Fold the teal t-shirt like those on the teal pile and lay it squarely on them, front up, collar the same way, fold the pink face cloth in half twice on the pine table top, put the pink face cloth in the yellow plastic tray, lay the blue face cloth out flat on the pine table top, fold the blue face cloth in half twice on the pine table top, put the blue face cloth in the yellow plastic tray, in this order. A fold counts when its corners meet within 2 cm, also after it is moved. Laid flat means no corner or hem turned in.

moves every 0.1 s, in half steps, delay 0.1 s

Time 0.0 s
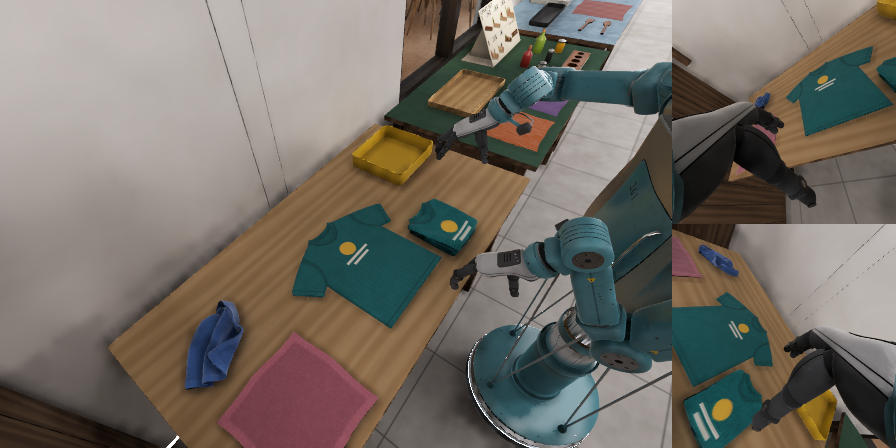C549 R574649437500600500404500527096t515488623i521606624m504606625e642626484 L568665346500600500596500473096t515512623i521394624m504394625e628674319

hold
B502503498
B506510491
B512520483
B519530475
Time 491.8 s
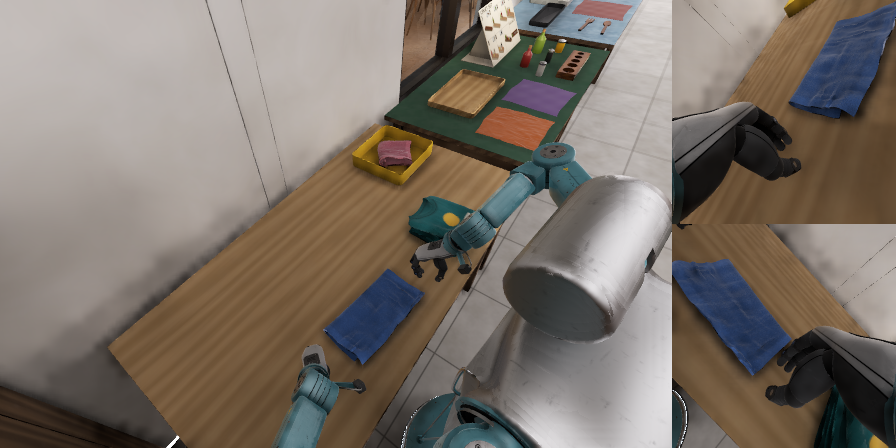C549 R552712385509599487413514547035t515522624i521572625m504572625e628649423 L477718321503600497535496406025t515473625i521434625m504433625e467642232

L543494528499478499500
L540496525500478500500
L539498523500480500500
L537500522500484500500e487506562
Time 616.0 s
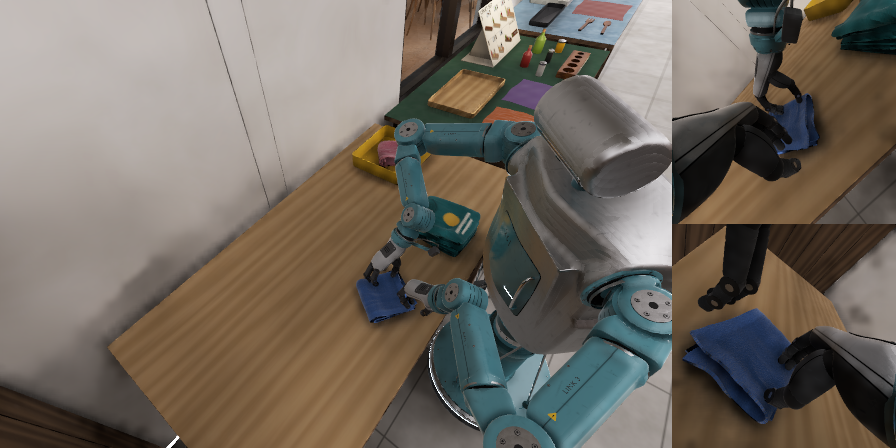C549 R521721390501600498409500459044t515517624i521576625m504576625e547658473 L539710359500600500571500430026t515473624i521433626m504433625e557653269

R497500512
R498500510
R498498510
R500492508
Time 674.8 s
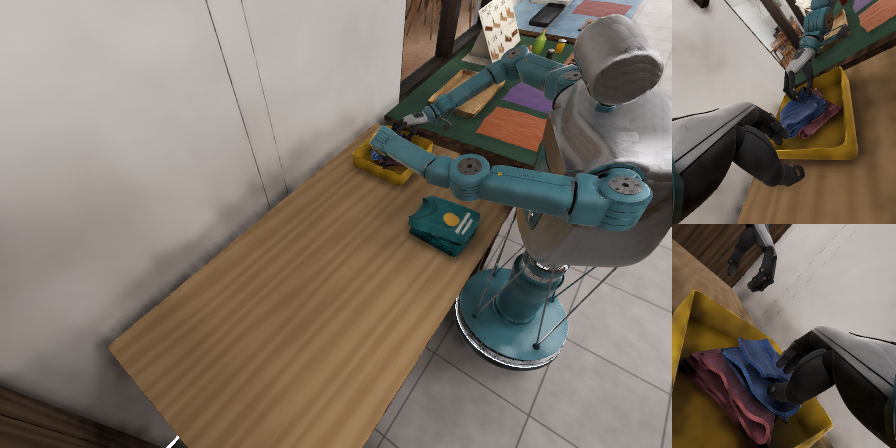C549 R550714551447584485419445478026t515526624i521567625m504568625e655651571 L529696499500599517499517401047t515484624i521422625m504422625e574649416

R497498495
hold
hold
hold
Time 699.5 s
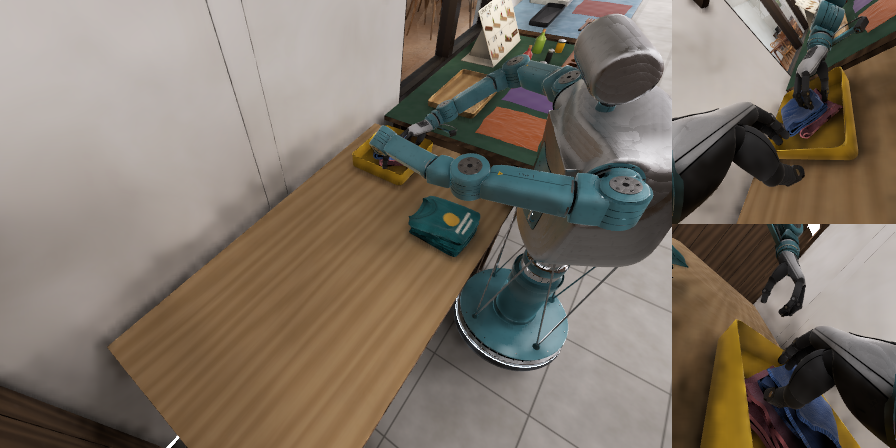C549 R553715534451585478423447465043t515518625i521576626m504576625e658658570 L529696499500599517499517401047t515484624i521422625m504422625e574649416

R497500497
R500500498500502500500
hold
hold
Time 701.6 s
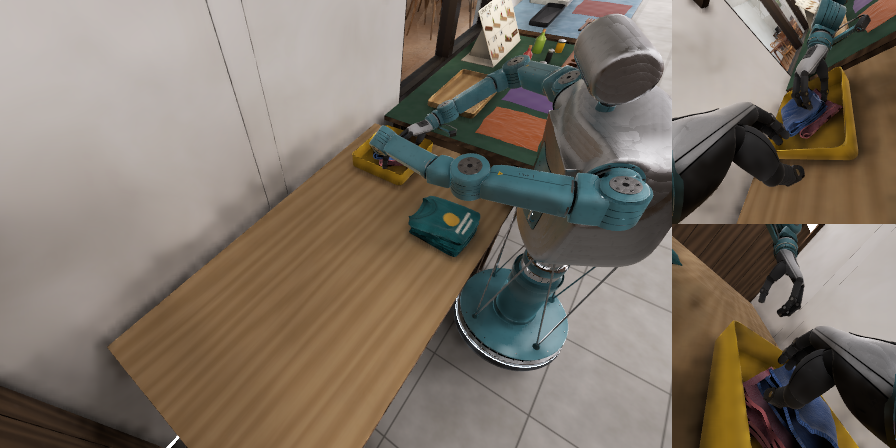C549 R553714534451585479422447467043t515518625i521576626m504576625e658658570 L529696499500599517499517401047t515484624i521422625m504422625e574649416

R511500502500498500500
R513500501
R513500501500498500500
R511498502
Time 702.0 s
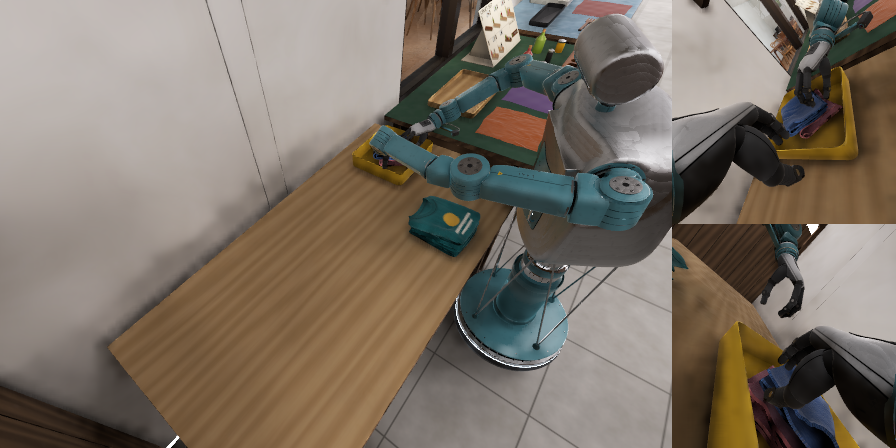C549 R556714534451585479422447466043t515518625i521576626m504576625e661658570 L529696499500599517499517401047t515484624i521422625m504422625e574649416

R506500501500498500500
hold
hold
hold
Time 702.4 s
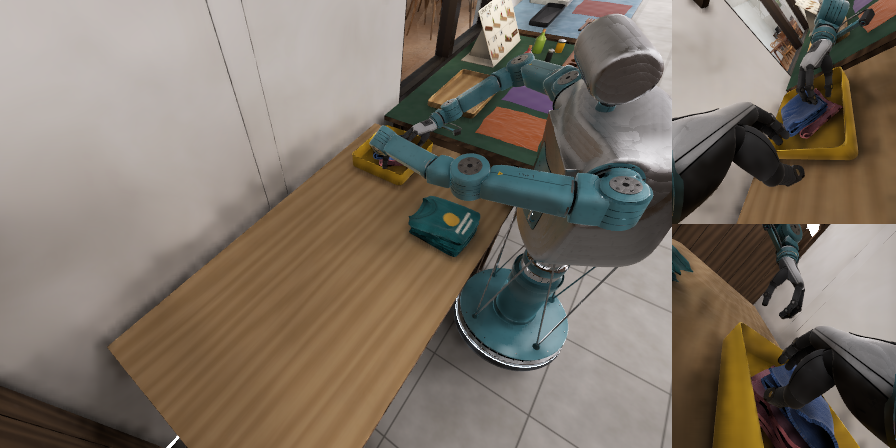C549 R557714535451585478423447465043t515518625i521576626m504576625e662657571 L529696499500599517499517401047t515484624i521422625m504422625e574649416

R498490499501498498500
R496480499501496496500
R495476497501496496500
R495478495503494495500
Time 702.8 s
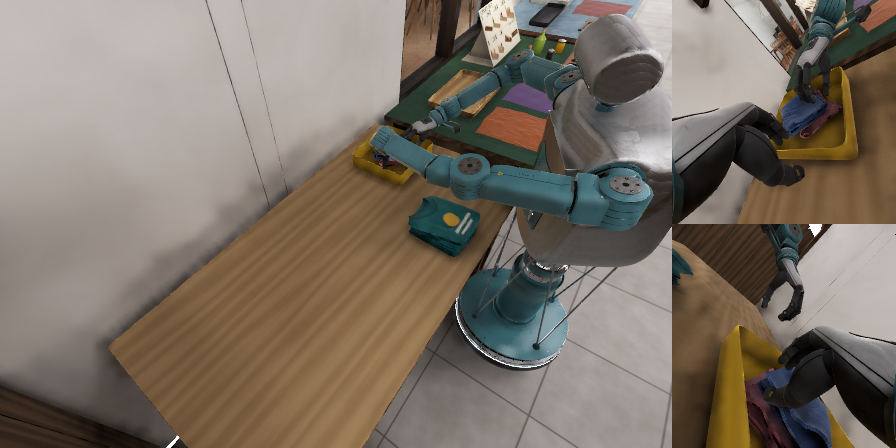C549 R557711534453586478423448464043t515518625i521576626m504576625e660654571 L529696499500599517499517401047t515484624i521422625m504422625e574649416

R492482494502492493500
R490484494504492493500
R487488491506490490500
R485488489506490490500
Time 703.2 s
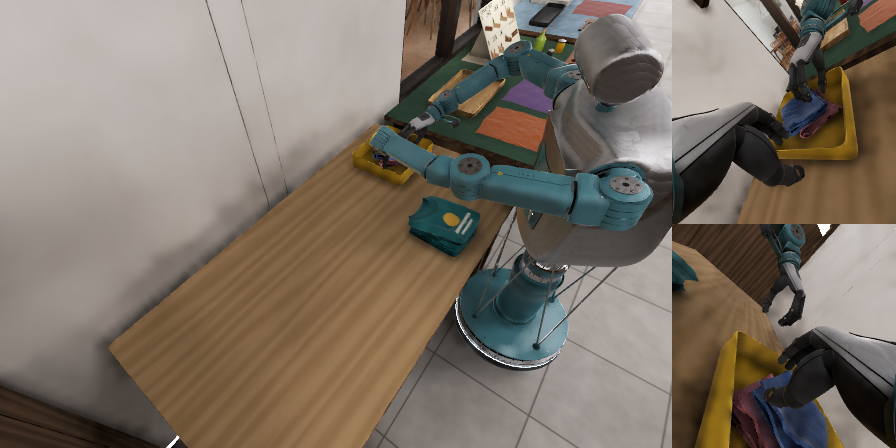C549 R555708533458588478422453458043t515518625i521576626m504576625e656647572 L529696499500599517499517401047t515484624i521422625m504422625e574649416

R481490488507488488500
R479492489509484487500
R476492485511482485500
R475494483509484485500
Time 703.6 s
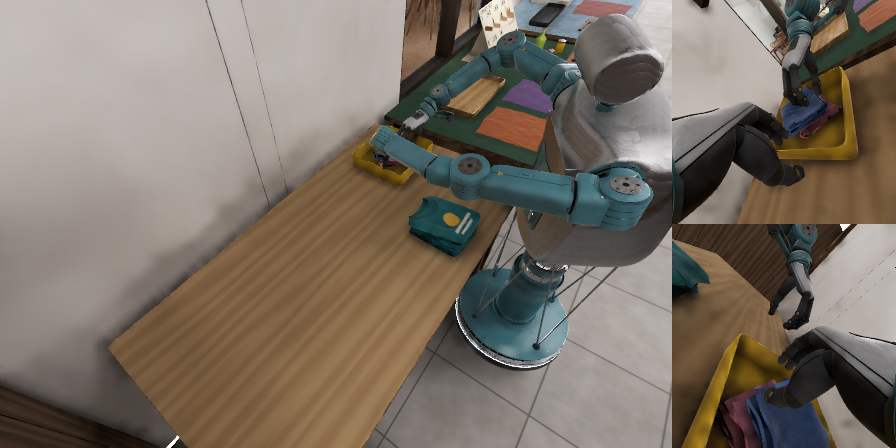C549 R552706530469593479424463447043t515518625i521576626m504576625e646637570 L529696499500599517499517401047t515484624i521422625m504422625e574649416

R483496490506490490500
hold
hold
R500500498
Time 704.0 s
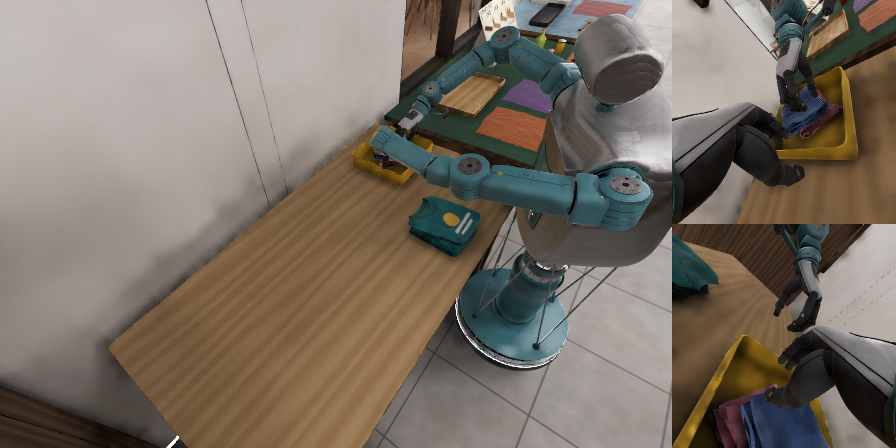C549 R549705529476595481425469441043t515518625i521576626m504576625e638632566 L529696499500599517499517401047t515484624i521422625m504422625e574649416

R501498498t500498500i500501500m500501500
R514494499499506502500t500493500i500507500m500507500
R529488501497514505500t500488500i500512500m500512500
R537486499496518507500
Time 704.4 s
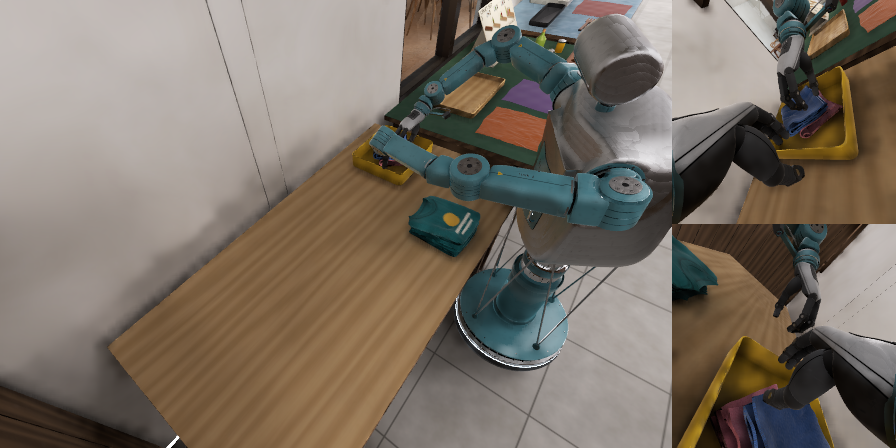C549 R551704529474595481424468444051t515514625i521580626m504580625e639631567 L529696499500599517499517401047t515484624i521422625m504422625e574649416

R536486497496518507500
R536490497496516507500
R534494498496516507500
R534498496495516505500
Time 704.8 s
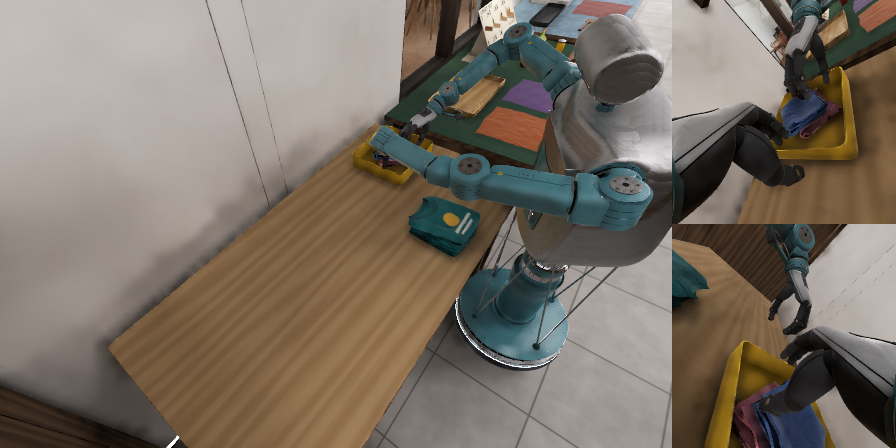C549 R559702528466592482419462455067t515506625i521588626m504588625e650631570 L529696499500599517499517401047t515484624i521422625m504422625e574649416

R534500496497514505500
R534500496497512505500
R533500494497512505500
R533502494497514505500
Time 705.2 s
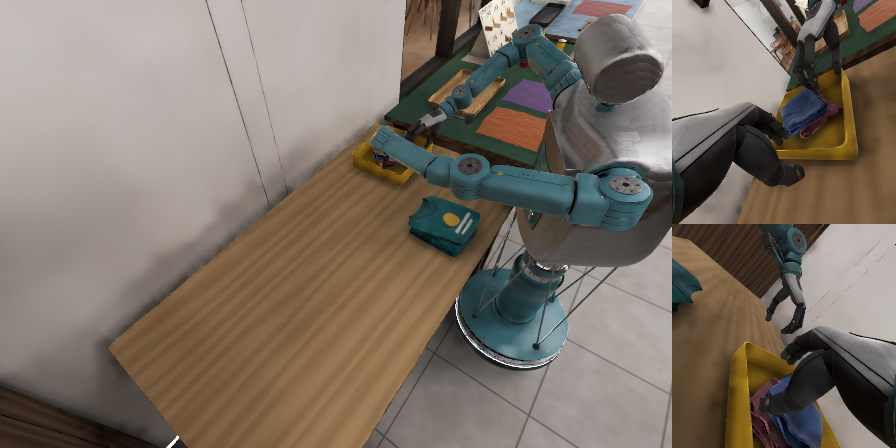C549 R566701527461591484416457465067t515506625i521588626m504588625e660634572 L529696499500599517499517401047t515484624i521422625m504422625e574649416

R533504494498512507500e546530503
R532506494499512506500e546534501
R530504495499510504500e539528499
R519502495499506502500
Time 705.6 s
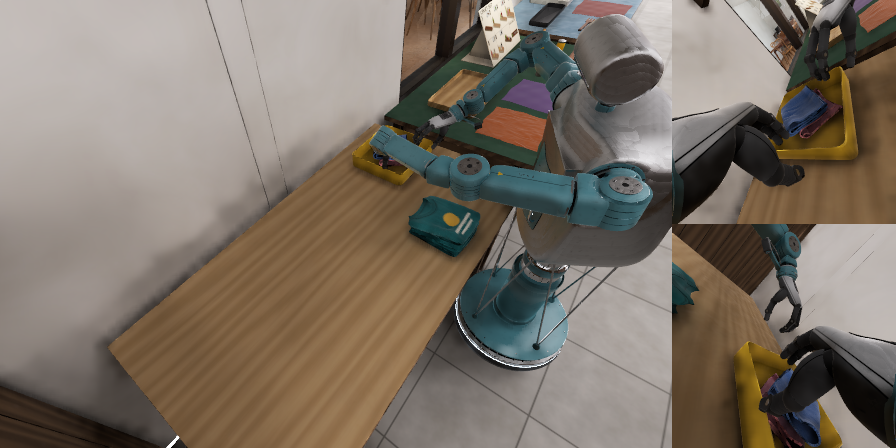C549 R572702526456589487415454474067t515506625i521588626m504588625e669640573 L529696499500599517499517401047t515484624i521422625m504422625e574649416

hold
hold
hold
hold
hold
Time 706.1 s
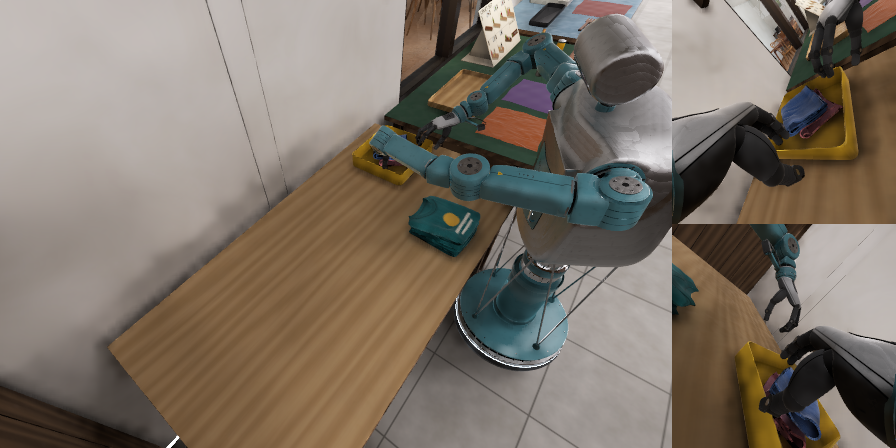C549 R574702526455588487415453476067t515506625i521588626m504588625e672642573 L529696499500599517499517401047t515484624i521422625m504422625e574649416

Re503510497
hold
Re508510498
hold
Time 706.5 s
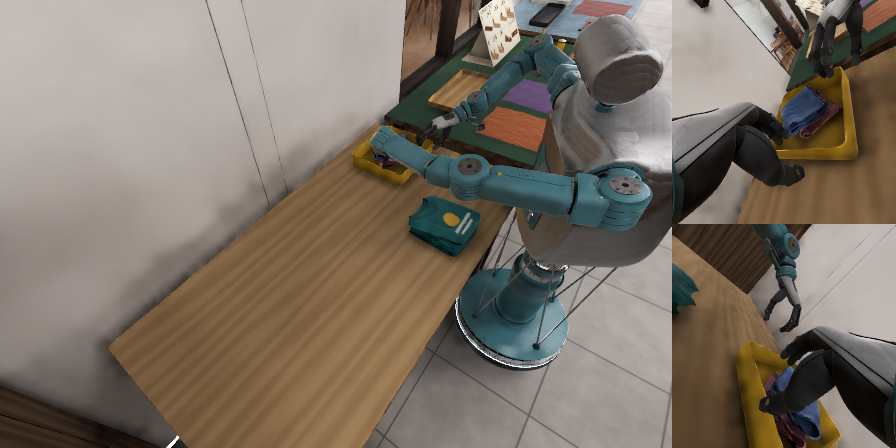C549 R574702526455588487415453475067t515506625i521588626m504588625e673643573 L529696499500599517499517401047t515484624i521422625m504422625e574649416

Re505510497
hold
Re507512496
hold
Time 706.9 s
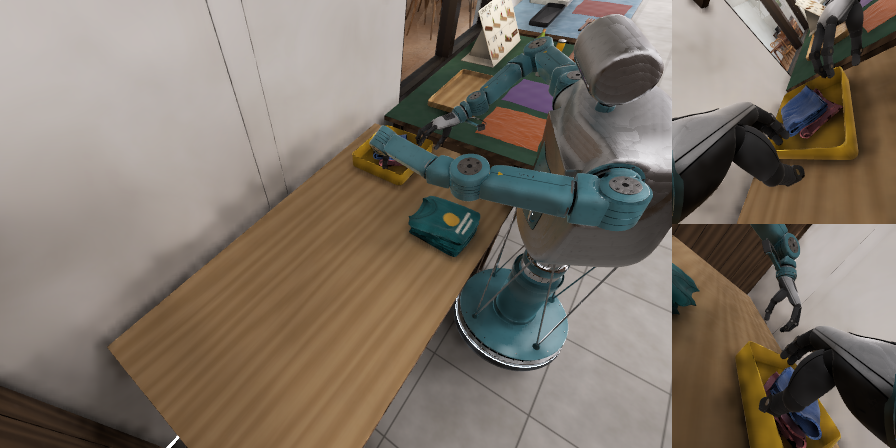C549 R574702526455588487415453475067t515506625i521588626m504588625e674645573 L529696499500599517499517401047t515484624i521422625m504422625e574649416

hold
Re506508499
hold
Re506508499
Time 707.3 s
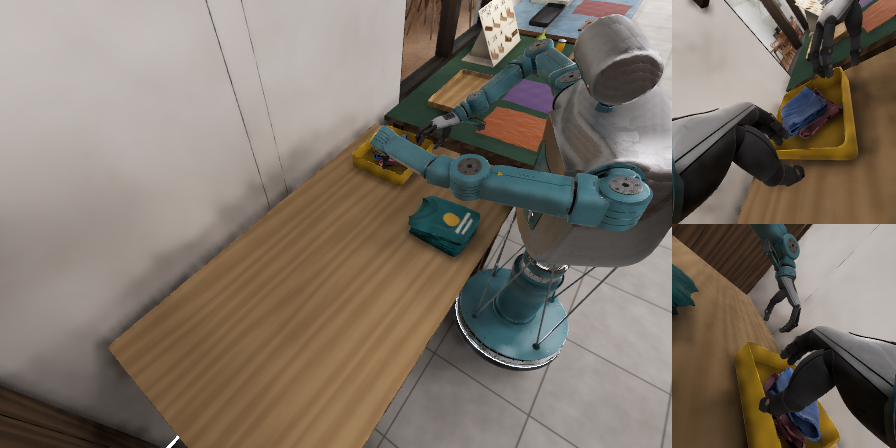C549 R574702526455588487415453475067t515506625i521588626m504588625e675646573 L529697499500599517499517401047t515484624i521422625m504422625e574649416

hold
Re503512497
hold
Re506512499
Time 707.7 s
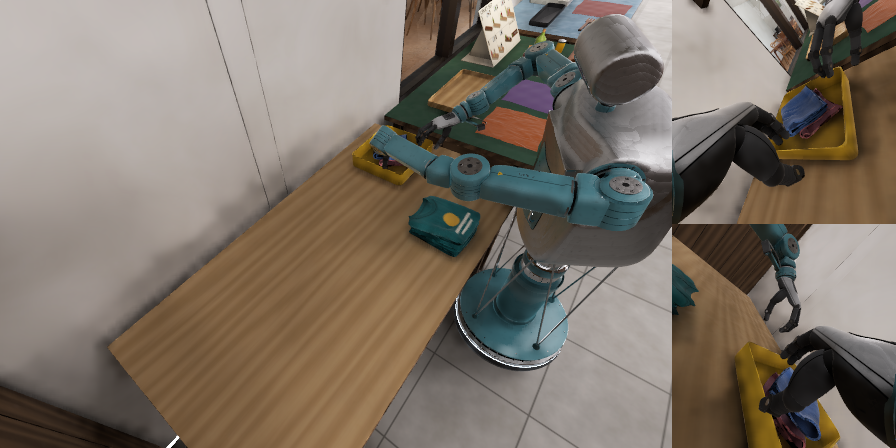C549 R574702526455588487415453475067t515506625i521588626m504588625e676648572 L529696499500599517499517401047t515484624i521422625m504422625e574649416

hold
Re505514497
hold
Re507518496
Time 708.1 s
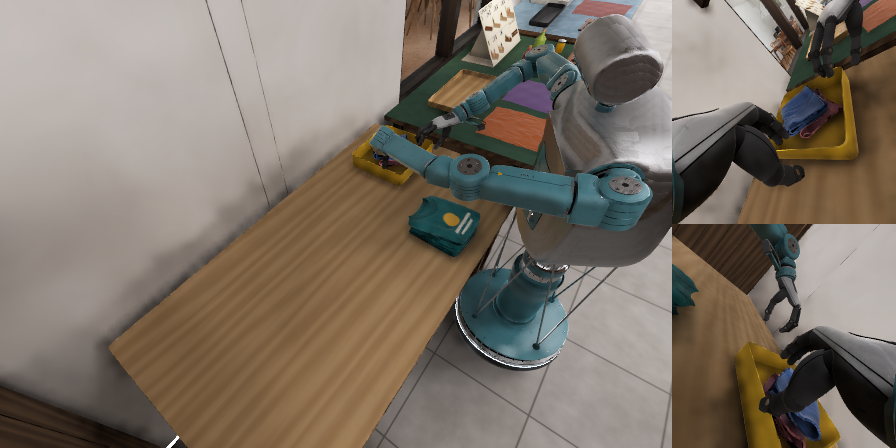C549 R574702526455588487415453475067t515506625i521588626m504588625e677650572 L529696499500599517499517401047t515484624i521422625m504422625e574649416

R499498502
R494496518501498498500e502500500
R489488538501496496500e499482502
R487490548501496496500
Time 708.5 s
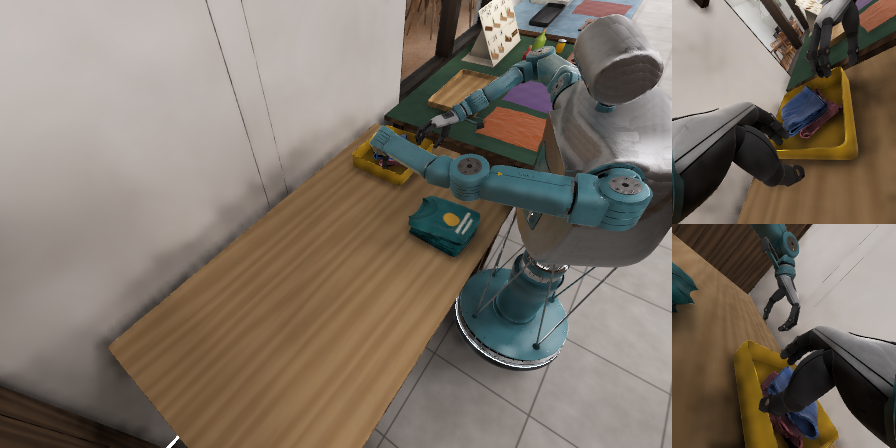C549 R573702528456589487415454474067t515506625i521588626m504588625e678652572 L529696499500599517499517401047t515484624i521422625m504422625e574649416

R486490551501496496500
R484490551501496496500
R484492551503496495500
R486496551503496495500
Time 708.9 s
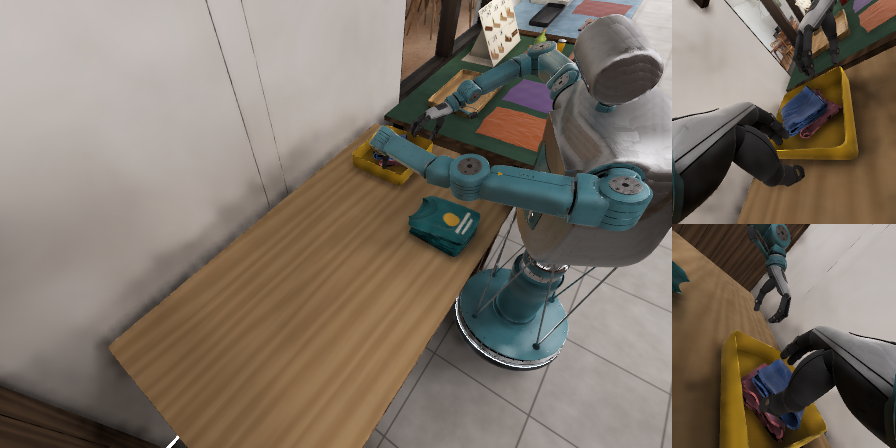C549 R570700539459590486414457472067t515506625i521588626m504588625e677648572 L529696499500599517499517401047t515484624i521422625m504422625e574649416

R485498549501494496500
R483498549501494498500
R481498550501494498500
R483502549503494495500
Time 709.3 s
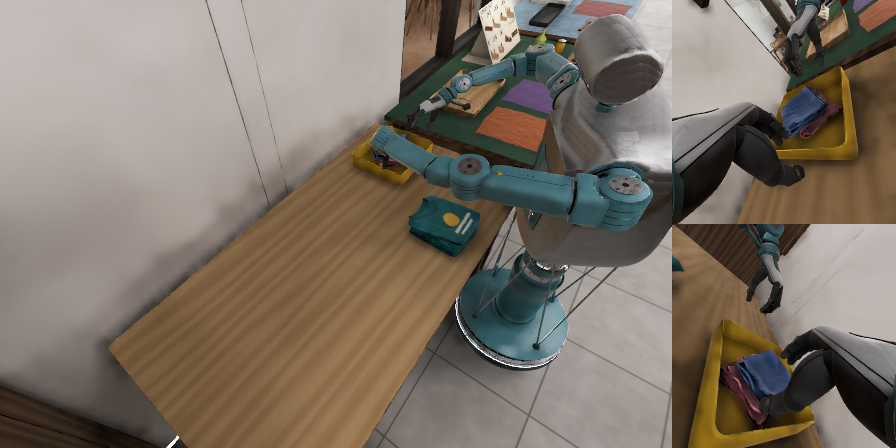C549 R567699550462592486414460468067t515506625i521588626m504588625e675649572 L529696499500599517499517401047t515484624i521422625m504422625e574649416

R483502549503492495500
R481504550503492495500
R481506550501494496500
R481506550501494496500
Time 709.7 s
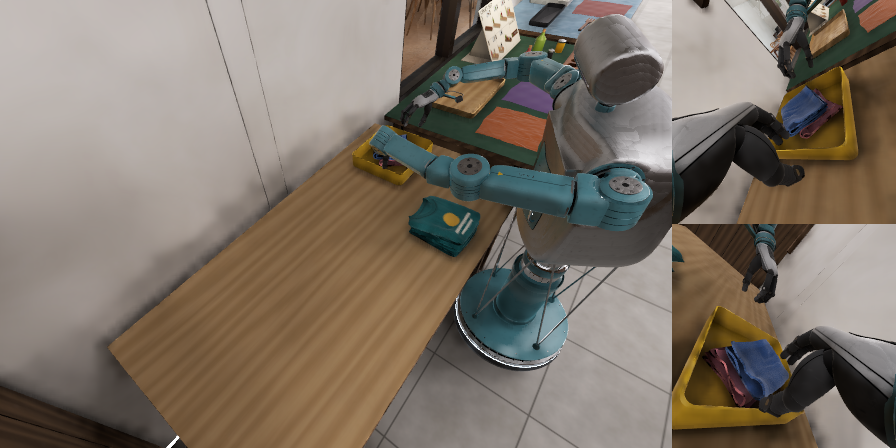C549 R563700561467593485415464462067t515506625i521588626m504588625e670655572 L529696499500599517499517401047t515484624i521422625m504422625e574649416

R481506548503494497500
R487506530503496497500
hold
R500500502500500500500
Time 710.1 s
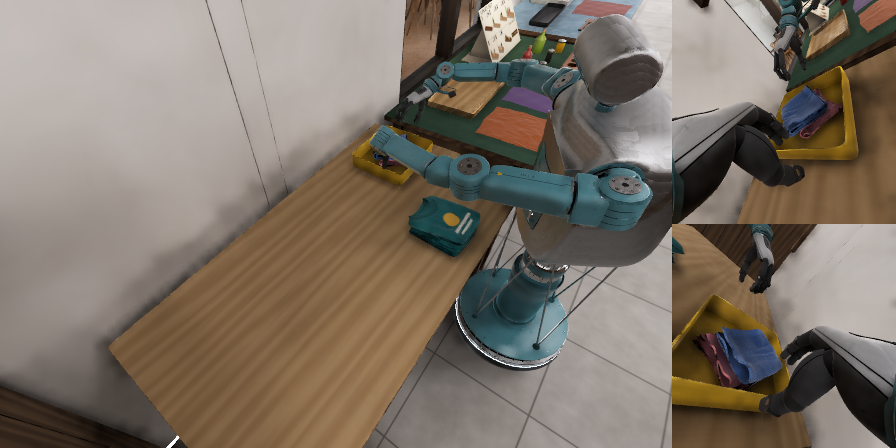C549 R560701569469594485416466459067t515506625i521588626m504588625e663660570 L529696500500599517499517401047t515484624i521422625m504422625e574649416

hold
hold
R492504492500504500500t500497500i500503500m500503500
R486508483501508498500t500491500i500508500m500508500
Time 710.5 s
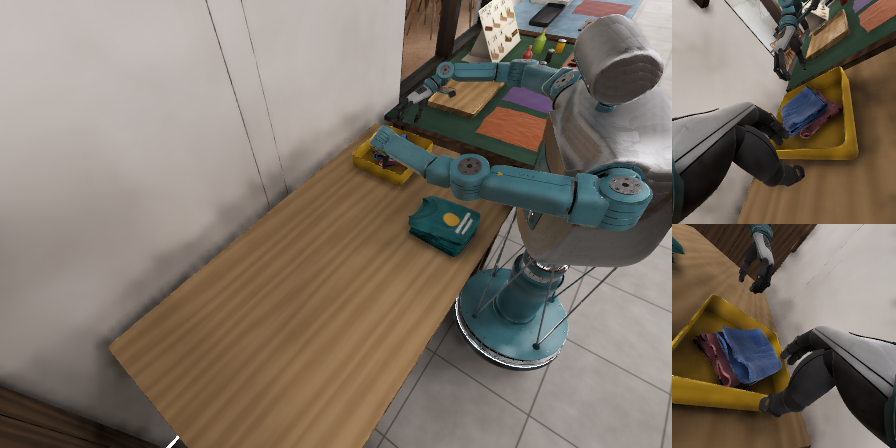C549 R560701569469594485416466459068t515506625i521588626m504588625e662660570 L529696499500599517499517401047t515484624i521422625m504422625e574649416

R483508480501510498500t500487500i500513500m500514501
R483508480500510498500t500485498i500511499m500515500
R485508479500508498500i500507499
R483508480502508500500i500504499
